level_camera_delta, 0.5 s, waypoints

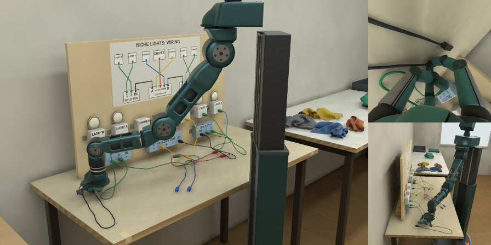R -378 726 1508, -29 76 58, -34 -65 68, 21, tips 0 29 106, 12 7 149, -11 6 149. Base. Camera 735, 0 28 96, 100 1 0

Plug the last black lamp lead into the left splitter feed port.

R525479494500502500485t500500500i482489488m518490487 B500500500
